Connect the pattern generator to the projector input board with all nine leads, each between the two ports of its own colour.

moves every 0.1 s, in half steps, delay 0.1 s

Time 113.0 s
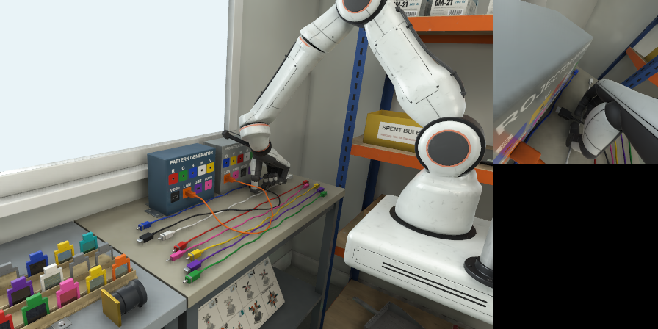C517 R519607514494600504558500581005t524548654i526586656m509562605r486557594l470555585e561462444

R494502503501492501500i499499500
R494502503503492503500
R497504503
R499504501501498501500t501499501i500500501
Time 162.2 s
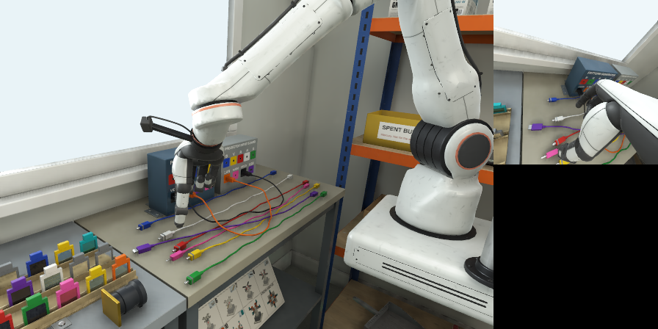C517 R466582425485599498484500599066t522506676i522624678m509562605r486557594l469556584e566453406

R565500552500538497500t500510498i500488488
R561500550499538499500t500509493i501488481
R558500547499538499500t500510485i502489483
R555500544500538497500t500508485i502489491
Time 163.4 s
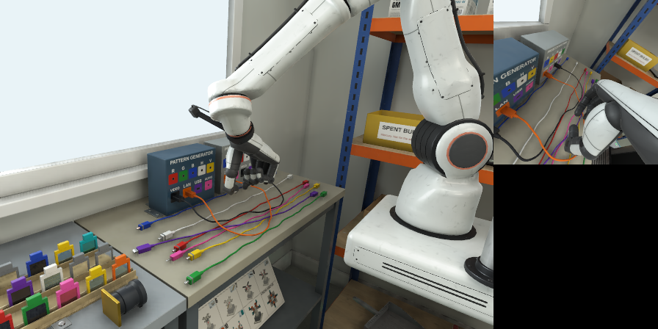C517 R501582454489599507565502576011t524542655i525587657m509562605r486557594l469556584e569451415

R545502537500536497500t500500501i500499499m500500501r500500501l501500501
R547502538500536497500t500506500m500500501r500500501
R547502538499538499500t500503500i500500499r500500501l500500501
R545500540499538499500t501507497i501494497m500500497r500500497l500500498
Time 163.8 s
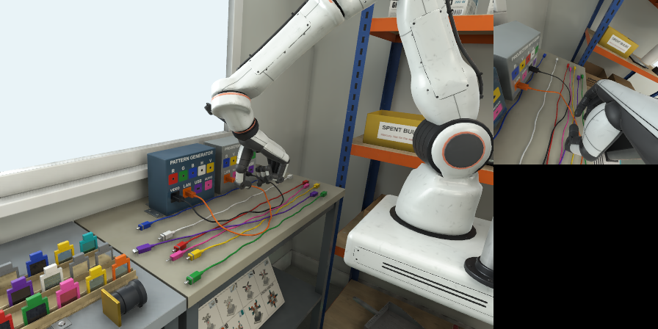C517 R511583463492599509584502554009t524543655i525585656m509562605r486557594l470555585e569452419

R545502540499538499500t500502500i500501500m500501500r500500499l501500500
R547502538499538499500t500503499i500498500m500501500l501500500
R545502537499538499500t499500502i499503502m500500502r500500501l500500501
R545500537499538499500t500500501
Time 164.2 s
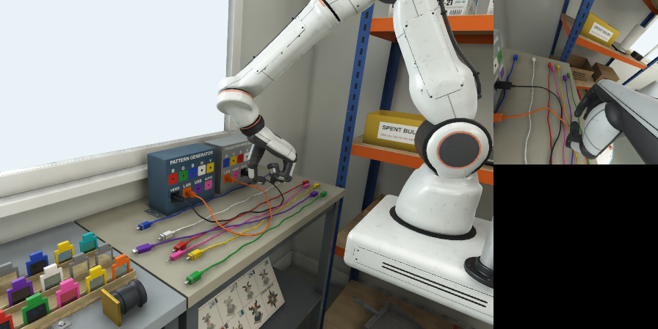C517 R521584471495599510596502527004t525548654i526584656m509562604r486557593l470555584e569452425

R544500538499536499500
R547502538499536499500i500501500
R548504540499538499500
R548504540499536499500
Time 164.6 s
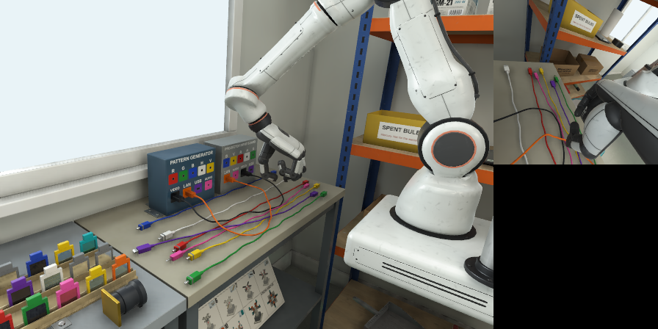C517 R531584480499600509600501499005t524547655i525585657m509562605r486557594l470555584e569454431

R550508541499536499500
R552514544500538497500
R554518549500538500500
R558524550500536500500
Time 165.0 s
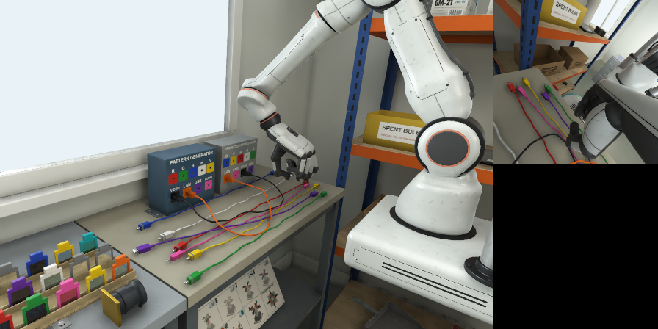C517 R542586489502600508595500470005t524547655i525586656m509562605r486557594l470555584e570456440

R562528552499536499500
R556530549499532499500
R550528541500526500500
R536520530500520500500
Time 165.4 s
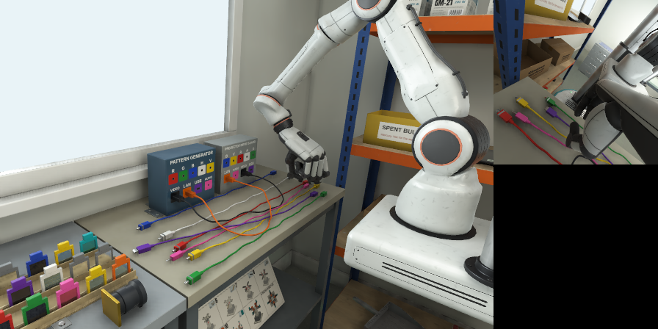C517 R555592500505600506584499445005t524547655i525586656m509562605r486557594l470555584e572460451

R523512519500512500500
R511504509
hold
R501498499503500500500
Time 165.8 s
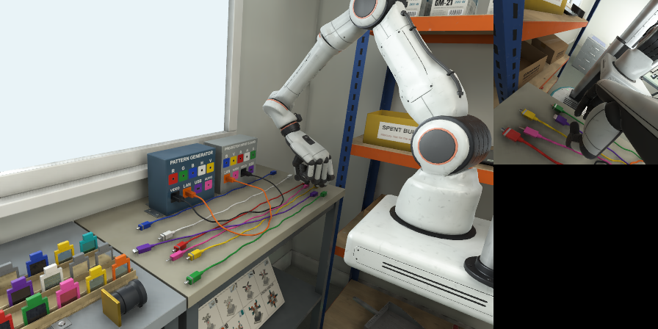C517 R560596505505600504577499437005t524547655i525586656m509562605r486557594l470555584e573463457

hold
hold
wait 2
R500498497
hold
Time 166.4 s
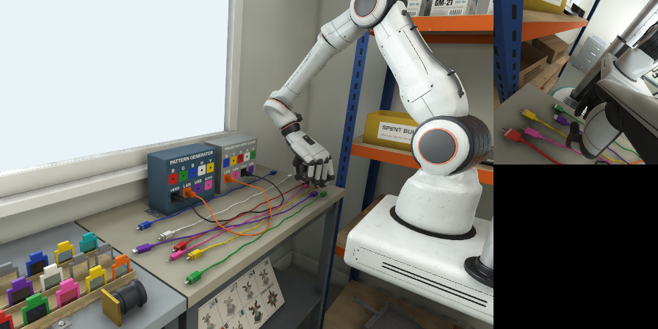C517 R560596505505600506577500437005t524547655i525586656m509562605r486557594l470555584e573462456

hold
hold
R503512497
R502524496
R502534496
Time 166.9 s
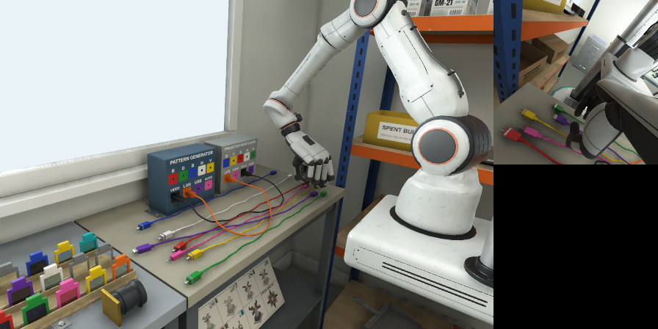C517 R560597504505600506577500437005t524547655i525586656m509562605r486557594l470555584e573463457

R500534497
R502528496
R501518499500500500500
R501514499
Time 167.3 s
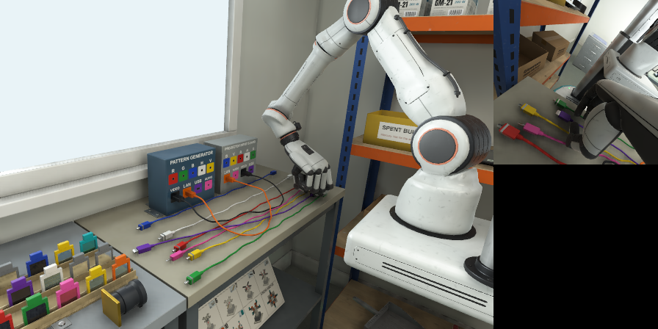C517 R560604504505600506577499437005t524547655i525586656m509562605r486557594l470555584e571466459

R501510499
R501508499
R501508499
R501508499
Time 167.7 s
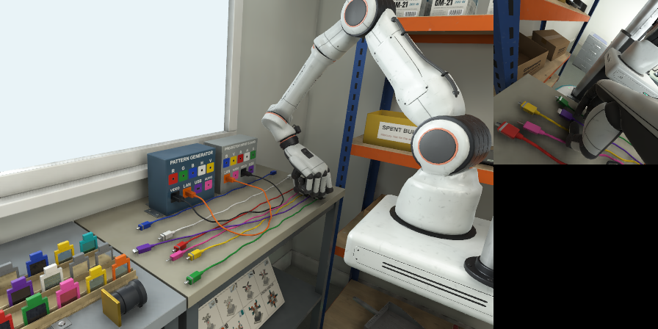C517 R560606504506600505577499436005t524547655i526585656m509562605r486557594l470555584e570467461

Ri499501502
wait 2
Rt500505500i500497502
hold
Rt500505500i500501501
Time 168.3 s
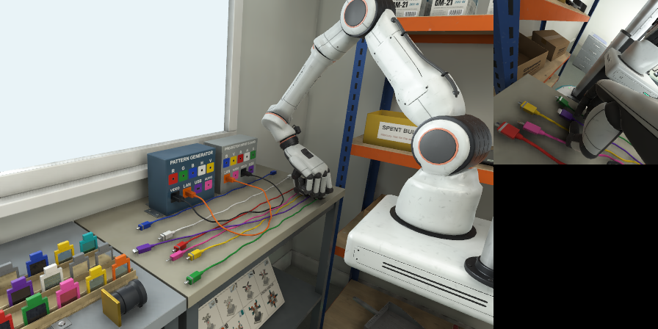C517 R560607503506600505577499436002t524549655i525584656m509562605r486557594l470555584e570467461

Rt500504500
R499508501t500503500
Rt500503500
Rt500504500i499502502
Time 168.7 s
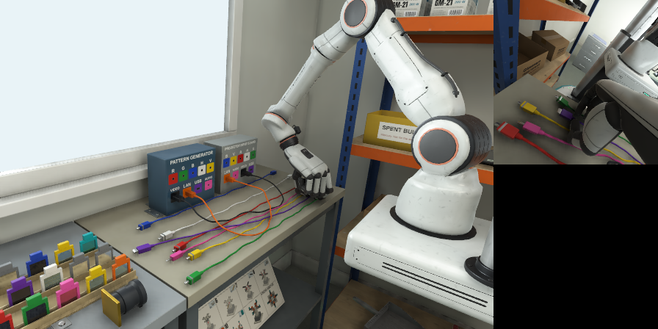C517 R560607503506600505577499436000t524554655i526585655m509562605r486557594l470555584e570467461

hold
Rt500504500
Rt500503500
Rt500504500
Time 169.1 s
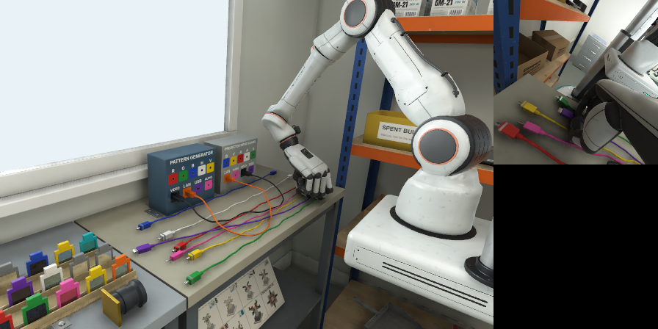C517 R560607504506600505577499436000t525559655i525585655m509562605r486557594l470555584e570467461

Rt500504500
Rt500499499i500501501
Rt500501498i500498500m500500499r500500499l501500499
Rt500502498i500497500m500500496r500500496l501501497
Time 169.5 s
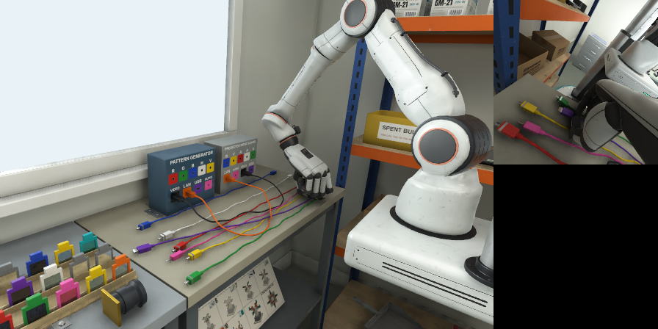C517 R560607504506600505577499436000t525561654i526585655m509562605r486557594l470555584e570467461

Rt500504498i500496500m500499495l501501496
Ri500497500m500500495r500500496l501501496
Rt500501500i500498501m500500495r500500496l500501497
Rm500500496r500501496l500501497
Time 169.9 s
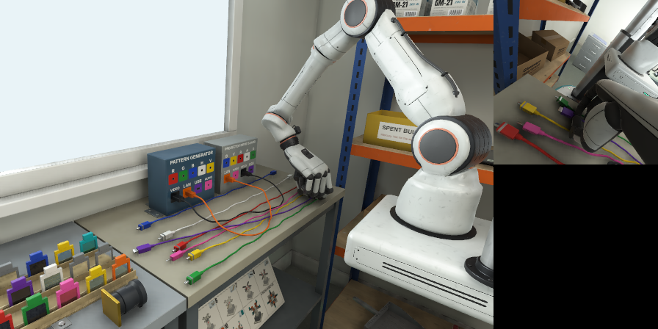C517 R561607503506600505577499436000t524563653i526584655m509561600r486557589l470557580e570467461

Rm500501497l500501497
Ri500498500m500501498r499502498
hold
hold
R500504500
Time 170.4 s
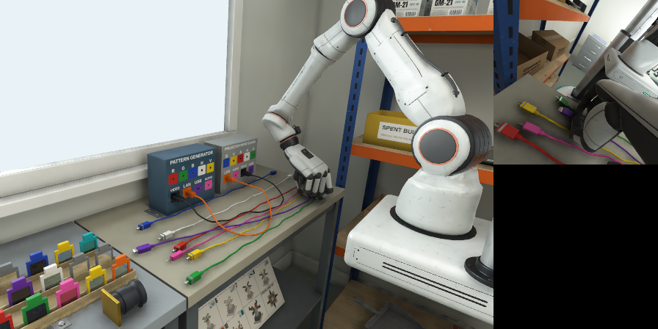C517 R561607503506600505577499436000t524563653i526584655m509562596r486559585l469558577e570467461

R501500499l501499501
hold
hold
Rm500500501
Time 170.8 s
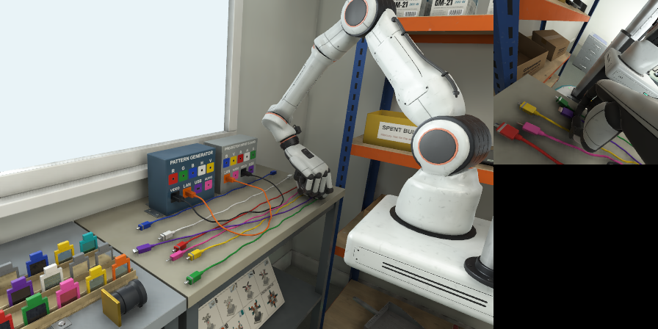C517 R561607503506600505577499436000t524563653i526584655m509562595r486559585l470557577e570467460

hold
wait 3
R500500500
R499498501
R496498504
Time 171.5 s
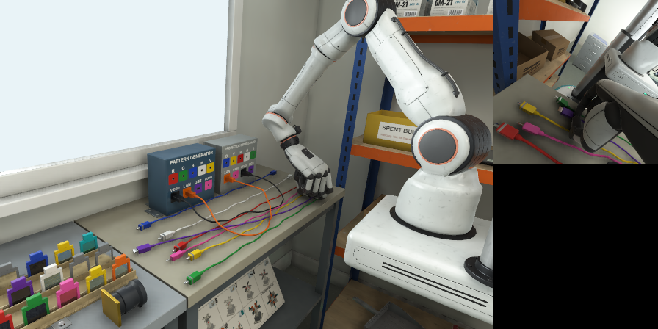C517 R561606503506600505577499436000t524563653i526584655m509562596r486559585l470557577e570467460

R494498505
R494498505t500501500
R493500504
hold
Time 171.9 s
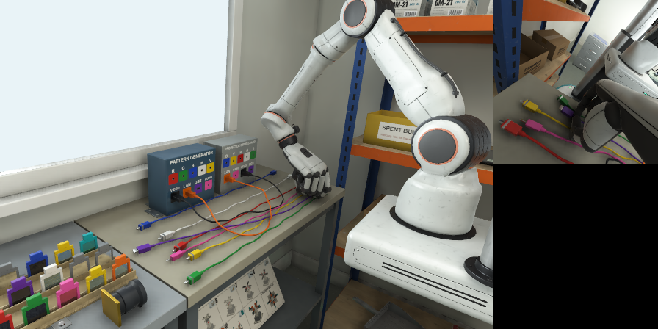C517 R559606505505600505577499436000t524563653i526583655m509562596r486559585l470557577e569468461

R499498501t500501499i500498500
hold
hold
Rt500503499
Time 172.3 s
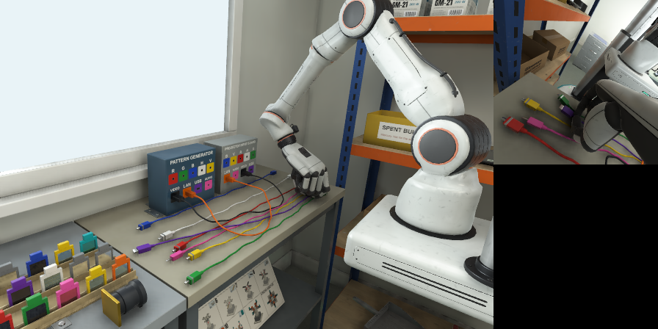C517 R558606505505600505577499437000t524563654i526583656m509562596r486559585l470557577e569468461

R503500497t500501499
R504500496t500495500i500499500m500500503r500500503l500500502
R507500496t500489501i500501501l501499506
R509502495t500487501m500500503l500499506
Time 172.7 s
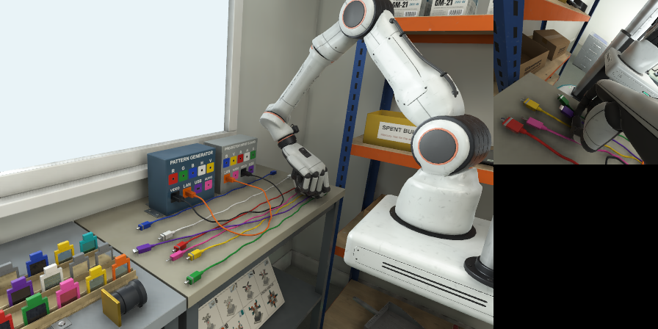C517 R559606505505600505577499437000t524562653i526582655m509562597r486559586l470557578e569468461

Rt500491501i499502501m500500503r500500503l501498504
Ri499503501m500500503r500500503l500500502
Ri499504502m499500503r500500503l501500501
Rm499500503r500500502
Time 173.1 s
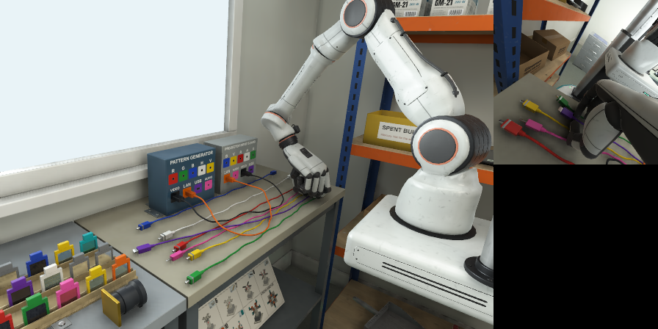C517 R559606504505600506577499437001t524550655i526582655m509562601r486559590l470555584e570467461

Rm500500503r500499502
Ri499503502m500500503
hold
Ri499503503r500499501
Ri499504503
R504502496
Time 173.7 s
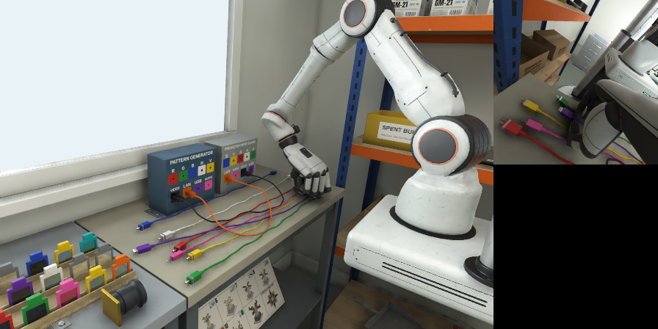C517 R559606505505600506577499437002t524549655i525583656m509561605r486557593l470556584e570467461

R506502495
R507502496
hold
R504502496i499504502
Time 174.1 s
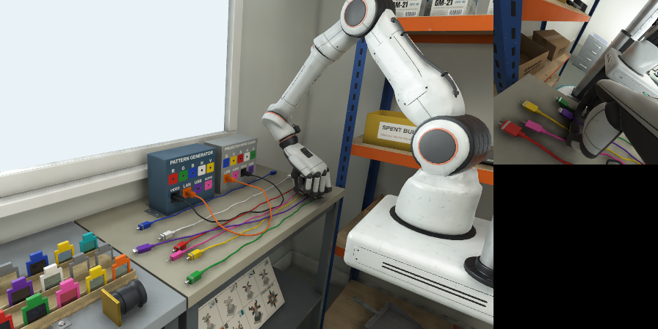C517 R560606504505600506577499437002t524549655i525584657m509562605r486557594l470556584e570467461

hold
hold
Rt500502500i499500501
Rt500505500i500495500
R503502497
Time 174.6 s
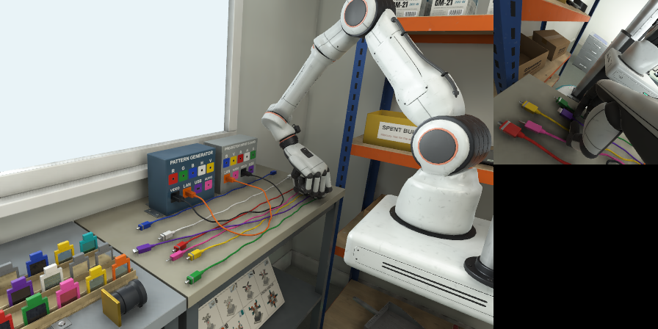C517 R560606504505600506577499437002t524550655i525584657m509562605r486557594l470556584e570467461

Rt500504500i501495500
Rt500503500i500500499
Rt500503500
Rt500504500
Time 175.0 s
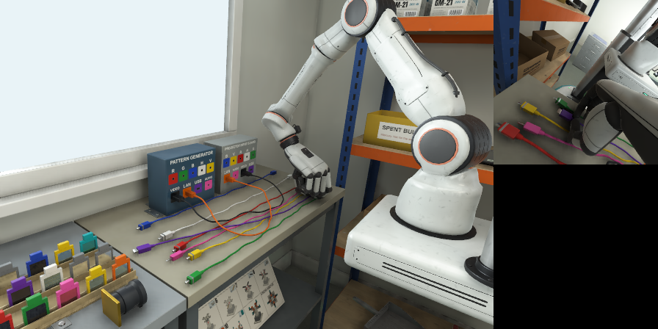C517 R560606504506600505577499436000t524555655i526581657m509562605r486557594l470556584e570467461

Rt500504500i500500501
Rt500504500i500501501
Rt500504500
Rt500504500
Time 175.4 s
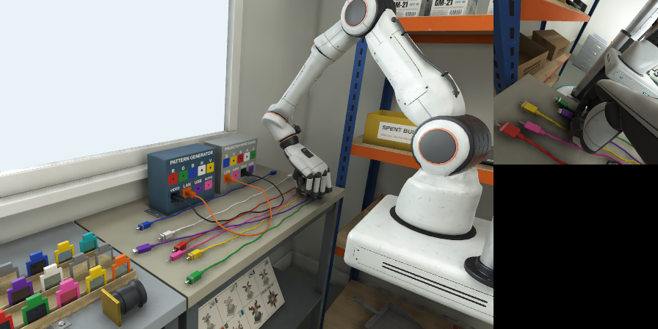C517 R560606504506600505577499436000t524560655i526582656m509562605r486557594l470556584e570467461

Rt500501499i500498500
Rt501502498i501495499m500500497r500500497l500500498
Rt501502498m500499495r500500496l500500496
Rr500500496
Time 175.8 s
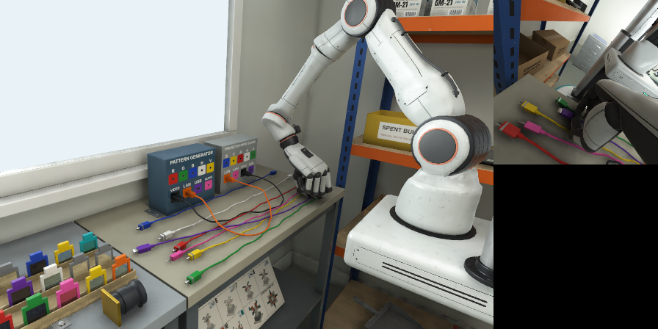C517 R560606504506600505577499436000t524561654i526582657m509562605r486557593l470556584e570467461

Rt500503498i500496498m500500495r500500496l501501496
R501498501t500504498m500500496r500500496l501501497
R501490501i500495498m500500496r500501496l501501497
R501476499t501505497i501495498m500500496r500501496l500501497
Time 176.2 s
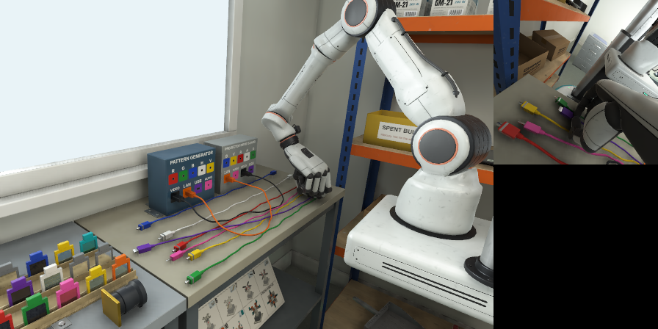C517 R560606504505600506577499437000t524561654i526580656m509562598r486557588l470556579e570467461

R501464499t501506497m500500496r500501496l500501497
R501460499i501494497m500500496r500501496l500501497
R501466499m500501496l500501497
R501476499r499502498
